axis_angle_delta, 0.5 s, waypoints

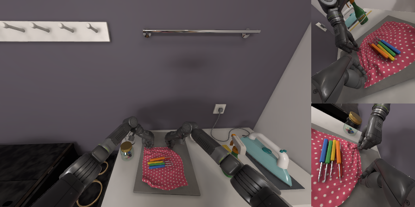R 596 -73 244, 0 -1 -100, 44 90 -1, 0, tips 14 39 126, 16 52 126, 7 43 74, -10 40 66, -22 39 59. L 590 72 244, 0 0 -100, -10 99 0, 0, tips 16 -40 122, 17 -55 123, 7 -45 63, -10 -43 56, -22 -42 51. Base. Camera 96 4 821, 89 4 -45, 4 -100 0

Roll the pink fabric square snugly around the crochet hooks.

right position: -0.5 -0.2 1.6; rotation: 0.42 -0.84 0.33 0.1; thumb: 0.2 2.0 -0.7; index: 0.4 -1.9 -0.8; middle: 0.0 0.0 -0.5; ring: 0.0 0.0 -0.5; little: 0.1 0.1 -0.4
left position: -0.5 0.3 1.6; rotation: 0.01 -0.20 -0.98 0.4; thumb: 0.0 -0.8 -0.3; index: 0.1 0.7 -0.2; middle: 0.0 0.0 0.0; ring: 0.0 0.0 0.0; little: 0.1 0.0 0.0
base: 0.0 0.0 0.0
